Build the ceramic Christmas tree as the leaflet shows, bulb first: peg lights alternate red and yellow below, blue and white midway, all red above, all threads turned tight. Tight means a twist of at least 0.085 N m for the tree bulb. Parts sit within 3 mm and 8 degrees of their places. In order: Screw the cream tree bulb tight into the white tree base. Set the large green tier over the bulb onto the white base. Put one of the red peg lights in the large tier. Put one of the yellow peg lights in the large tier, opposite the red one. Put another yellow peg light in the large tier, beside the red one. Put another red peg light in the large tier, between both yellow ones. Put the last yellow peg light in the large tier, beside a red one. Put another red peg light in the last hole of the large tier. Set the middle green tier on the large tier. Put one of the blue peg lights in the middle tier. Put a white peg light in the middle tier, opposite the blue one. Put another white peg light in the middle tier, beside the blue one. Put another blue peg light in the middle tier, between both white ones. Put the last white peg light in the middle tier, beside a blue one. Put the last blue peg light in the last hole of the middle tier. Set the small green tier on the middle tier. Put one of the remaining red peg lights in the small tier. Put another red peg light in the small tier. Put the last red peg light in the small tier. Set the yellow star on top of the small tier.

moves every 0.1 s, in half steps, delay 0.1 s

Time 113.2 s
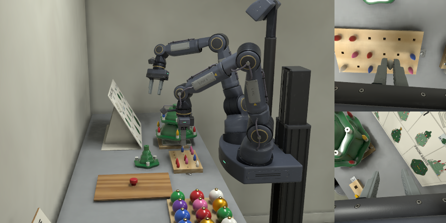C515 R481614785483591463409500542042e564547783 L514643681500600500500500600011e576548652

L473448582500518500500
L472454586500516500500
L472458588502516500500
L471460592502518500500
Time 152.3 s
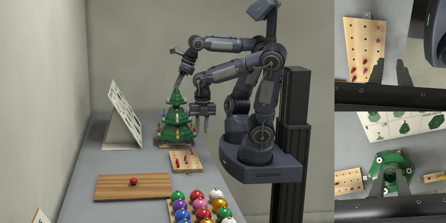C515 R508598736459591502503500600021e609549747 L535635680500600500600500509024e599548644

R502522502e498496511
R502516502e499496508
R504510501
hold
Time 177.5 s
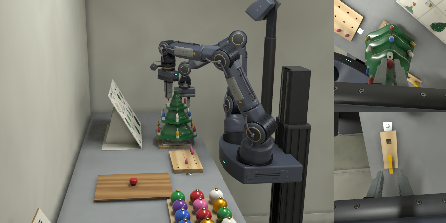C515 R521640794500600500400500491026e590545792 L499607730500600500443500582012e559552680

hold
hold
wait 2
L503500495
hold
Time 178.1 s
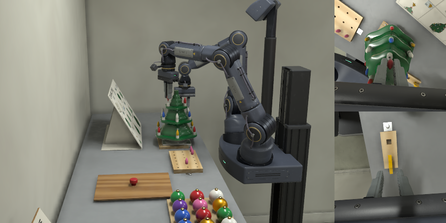C515 R521640795500600500400500491026e590545792 L499607730500600500443500582012e559552680

hold
L502498500
hold
L502502500
L502508498
L502512498
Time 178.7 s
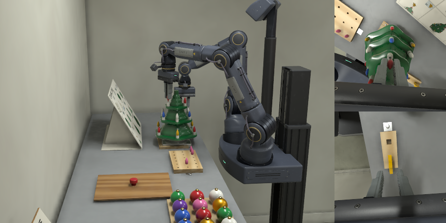C515 R521640794500600500400500491026e590545792 L499608730500600500443500582012e559552680

L504512497
L504510497
L502508500
L502506500
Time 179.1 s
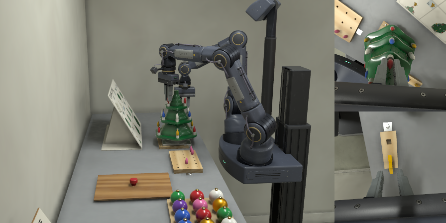C515 R521640794500600500400500491026e590545792 L499611730500600500443500582012e559552679

hold
hold
hold
R502512498
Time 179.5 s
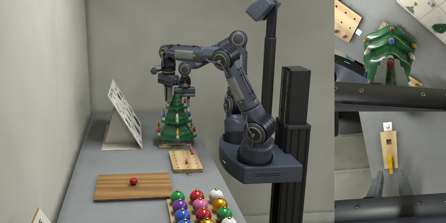C515 R521640794500600500400500491026e590545792 L499611730500600500443500582012e559552679

R501526496
R502538498500502500500
R502542498
R502544498
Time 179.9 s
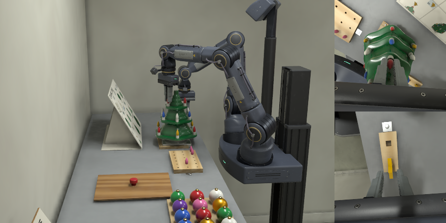C515 R521648794501600500400501492026e586548802 L499611730500600500443500582012e559552679

R502542498500500502500 L502500498
R502528498 L502502498
R502510498e491504510 L502506498
R502502500 Le493502493
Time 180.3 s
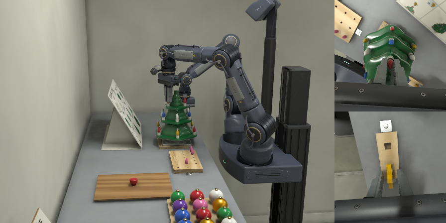C515 R521655794500600500400500492026e583551810 L499612730500600500443500582012e559552679

hold
hold
R502498498500500500474 L502500500500500500512
hold
hold
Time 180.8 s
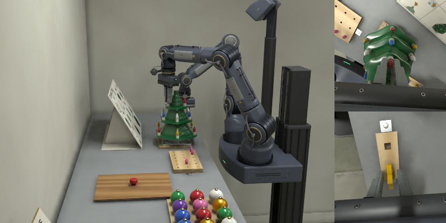C515 R521655794500600500400500492026e583551811 L499612730500600500443500582012e558552679

hold
L504498497
hold
R504494499 L502496498
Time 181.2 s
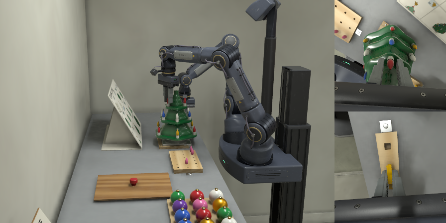C515 R521655794500600500400500492007e583551811 L499612730500600500443500582024e558552678

R502478500 L502482498
R502458498 L504466497
R503432491 L506448489
R499410482e538468398 L510442476
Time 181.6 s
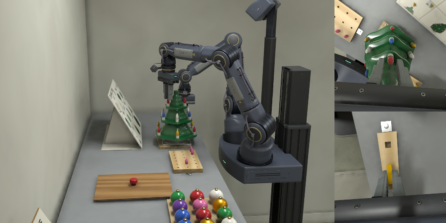C515 R521646794500600500400500492007e587546799 L499606729500600500443500582024e559552678

R497402468e535480417 L520458450
R495404458e527490445 L529484428
R493406448e521496466 L532506415
R492412440500502500500 L534518413
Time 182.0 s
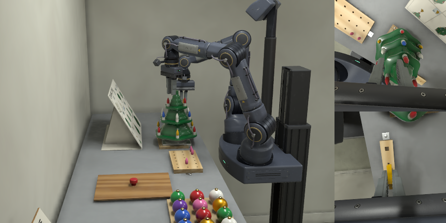C515 R519625785499600500400500492007e594543784 L504601715500600500443500582024e567548668

R489420435 L532524415
R488422429 L532528415
R485424425 L530536422
R485428425 L526540435
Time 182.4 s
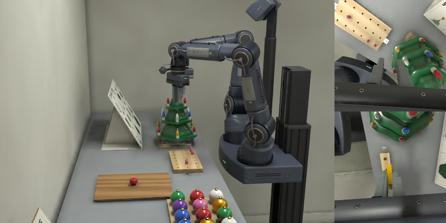C515 R515605767500600501400500493007e593543781 L511609695500600500443500582024e578546656

R487432423498502500500 L517538459
R487432423 L509532480
R485432421 L505518493
R487434423e473504423
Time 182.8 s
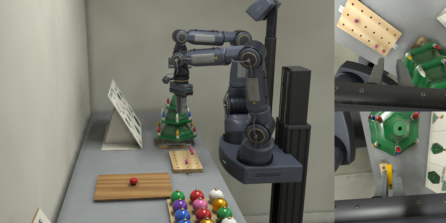C515 R512592752499600500400500494007e588543769 L513615691500600500443500582024e581546654

R487438425
R489448433500502500500
R492474451
R495502472 L502500502
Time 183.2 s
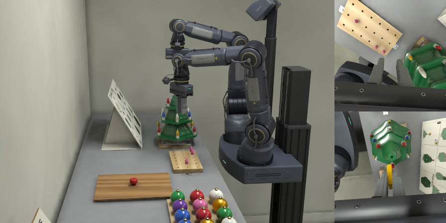C515 R509582738500600501400500495007e582544756 L513615691500600500443500582024e581546653

R500508488
hold
hold
hold
hold
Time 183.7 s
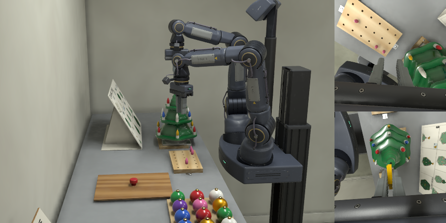C515 R509583736500600500400500495007e582545755 L513615691500600500443500582024e581546653

hold
L501498504
hold
hold
hold
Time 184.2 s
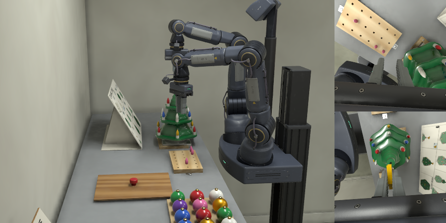C515 R509583736500600500400500495007e582545755 L512615691500600500443500582024e581546654

R500508502
R501520504
R501526504
R502524502
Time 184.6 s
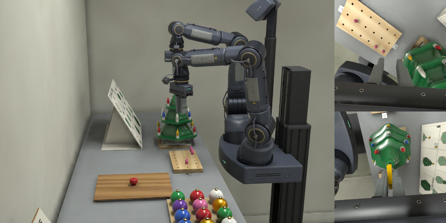C515 R508587737500600500400500495007e583544756 L512615691500600500443500582024e581546654

R502518502
R502512502
R502508500
R502508500e501502494
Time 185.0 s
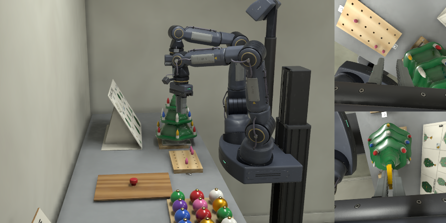C515 R508590736500600500400500495007e583544756 L513615691500600500443500582024e581546654

R502510502e501502494
R502508502e502500498
R502504502
hold
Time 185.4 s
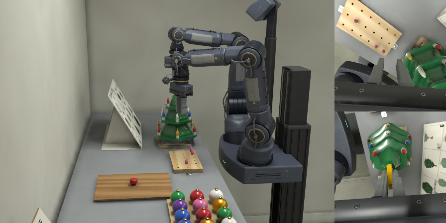C515 R508592737500600500400500495007e584544756 L512615691500600500443500582024e581546654

hold
R502504500
R502508500
R502508502
R502506502500500500533
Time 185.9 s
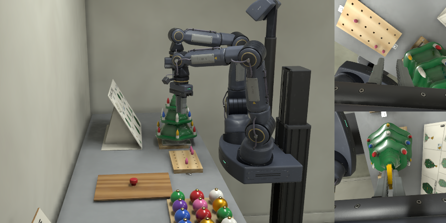C515 R508593736500600500400500495007e584544756 L512615691500600500443500582024e581546654

hold
hold
hold
hold
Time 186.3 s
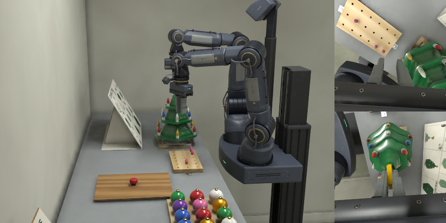C515 R508594737500600500400500495013e584544756 L512615691500600500443500582024e581546654

hold
hold
hold
R502496502
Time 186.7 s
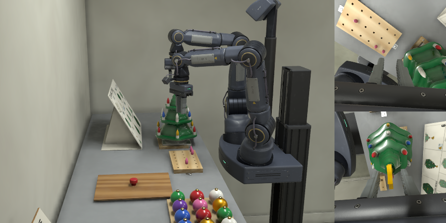C515 R508594737500600500400500495040e584544756 L512615691500600500443500582024e581546654

R502480502
R504460501
R507442505
R514436512e499500504
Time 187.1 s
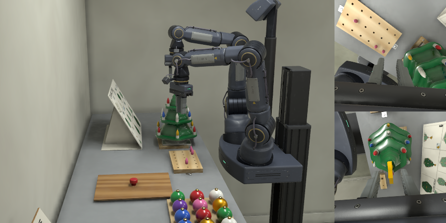C515 R509584737500600500400500495040e583544756 L512615691500600500443500582024e581546654

R536462531e523494529
R555494550500502500500e549490563
R563512558e557490584
R560522555500502500500e545496602
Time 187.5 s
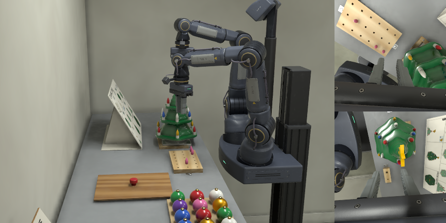C515 R519583746499600500400499496040e592543768 L513615691500600500443500582024e581546654

R557526551e539504601
R553526548e546510557
R550524544500502498500e563510502
R555524548e582512458
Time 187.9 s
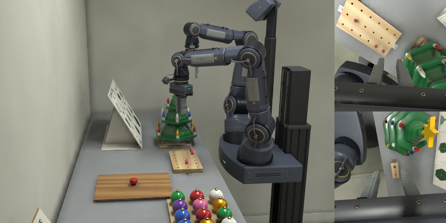C515 R530589757500600499400500497040e603544781 L512615691500600500443500582024e580547654

R564528556502502500500e593518424
R564528556502502500500e581524417
R547520541500502500500e553520438
R531512527e528514461
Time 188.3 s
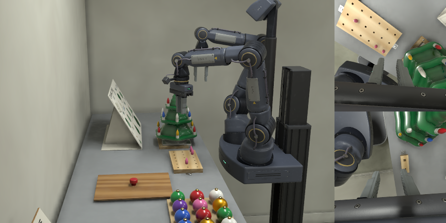C515 R542594767500600499400500498040e619549766 L513615691500600500443500582024e580546654

hold
R505502503
hold
hold
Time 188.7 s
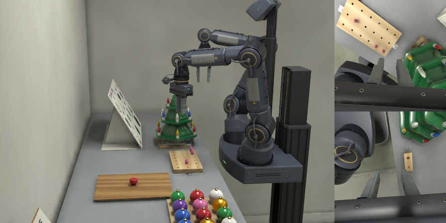C515 R544595769500600500400500498040e621549764 L513615691500600500443500582024e580546654

hold
hold
hold
hold
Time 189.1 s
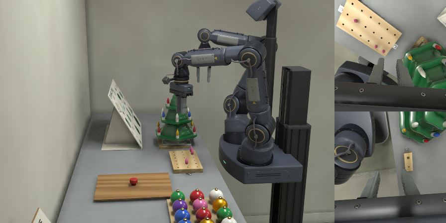C515 R544595769500600500400500498040e621549764 L513615691500600500443500582024e581546654

hold
hold
hold
hold
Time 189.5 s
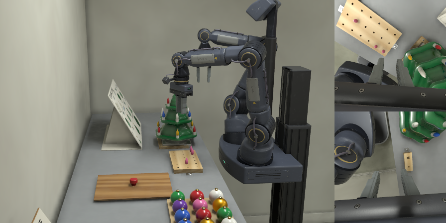C515 R544595769500600500400500498040e621549764 L513615691500600500443500582024e581546654

done
